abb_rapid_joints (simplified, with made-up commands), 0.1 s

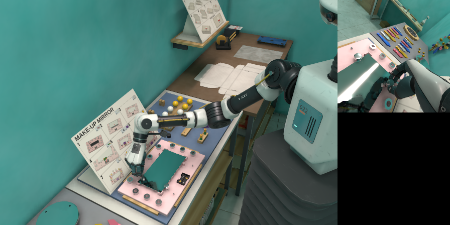R joints 21 33 73 62 -77 -59, 492 -390 80, 0 0 -100, 67 75 0, 13, tips 15 32 125, 24 61 125, 7 59 126, -10 43 56, -22 42 51. Torso joints 455. Base. Camera 664 447 1024, -28 -75 -60, -93 37 -3
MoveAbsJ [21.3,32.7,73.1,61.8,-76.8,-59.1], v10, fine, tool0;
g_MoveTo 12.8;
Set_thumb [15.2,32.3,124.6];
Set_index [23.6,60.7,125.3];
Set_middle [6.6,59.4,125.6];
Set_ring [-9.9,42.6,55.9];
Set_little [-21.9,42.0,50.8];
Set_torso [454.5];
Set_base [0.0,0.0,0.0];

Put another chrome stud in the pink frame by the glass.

MoveAbsJ [21.1,32.9,73.0,62.1,-76.7,-59.3], v30, fine, tool0;
g_MoveTo 0.3;
Set_thumb [16.2,45.0,121.4];
Set_index [22.2,53.8,123.2];
Set_middle [6.2,52.5,122.6];
Set_ring [-10.0,42.9,55.9];
Set_little [-21.5,42.0,50.7];
Set_base [0.1,0.0,0.0];
